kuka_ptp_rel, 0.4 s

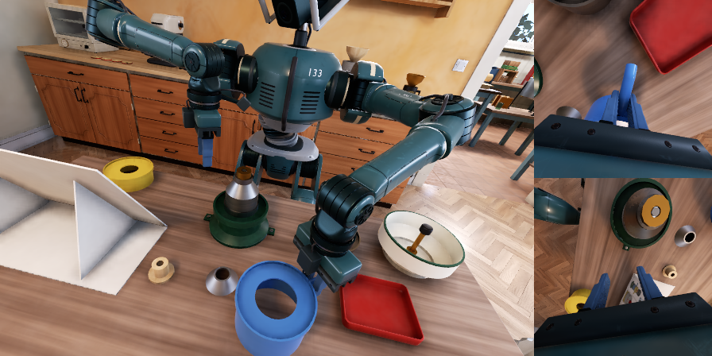R joints 117 46 -106 121 -73 84 129, 369 -161 194, 0 -1 -100, 84 54 0, 48. L joints 97 21 -113 69 -75 73 -5, 563 129 73, 0 -1 -100, 77 64 0, 16. Torso joints 316. Base. Camera 852 40 481, -84 -8 -54, -17 98 13

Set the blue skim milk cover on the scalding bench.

R: PTP_REL {A1 1.13, A2 -11.89, A3 1.97, A4 -5.80, A5 3.74, A6 -1.35, A7 21.68}
L: GRIP(0.4)
